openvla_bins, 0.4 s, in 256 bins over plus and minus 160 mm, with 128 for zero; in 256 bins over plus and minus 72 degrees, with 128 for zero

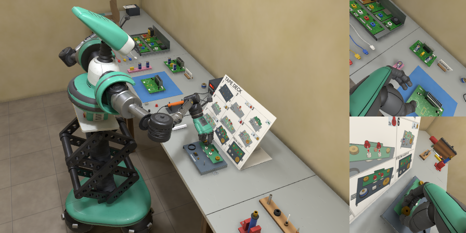R 152 123 1602, -2 80 60, 59 49 -64, 14, tips 15 29 125, 24 57 125, 6 59 125, -10 43 56, -22 41 51. L -244 -430 2079, 58 81 -5, -20 8 -98, 32, tips 15 -24 124, 24 -70 125, 6 -70 125, -10 -40 66, -21 -39 60. Base. Camera 1096, 2 -80 -60

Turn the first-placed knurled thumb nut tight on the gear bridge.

127 127 128 127 176 163 0 127 129 127 128 129 129 128 128 128 128 128 128 128 128 128 128 128 128 128 128 128 84 128 128 128 128 128 128 128 128 128 128 128 128 128 128 128 128 128 128
